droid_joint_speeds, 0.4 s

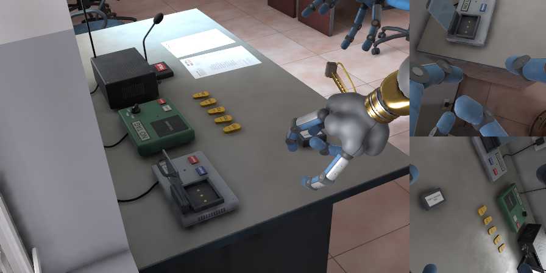R joints 20 -6 2 114 44 -88 10, 590 -232 332, 49 55 -67, 84 -50 20, 195, tips 0 -110 179, 109 0 179, 0 109 179, -109 0 179. L joints 22 -18 -2 119 24 -69 79, 554 297 271, 61 -18 -77, 10 -95 30, 105, tips 0 63 179, 40 0 179, 0 -62 179, 19 0 137. Torso joints 661. Camera 436 1052 830, 35 -75 -56, -93 -37 -8

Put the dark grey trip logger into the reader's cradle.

[0.09, 0.05, 0.13, -0.05, 0.08, -0.15, -0.15, 0.00, 0.000, 0.000, 0.000, 0.000, 0.000, 0.000, 0.000, 0.000, 0.000, 0.000, 0.000, 0.000, -0.32, 0.08, -0.32, -0.11, -0.22, 0.03, -0.22, 0.46, 0.000, 0.000, 0.000, 0.000, 0.000, 0.000, 0.000, 0.000, 0.000, 0.010, 0.000, -0.033, 0.000]
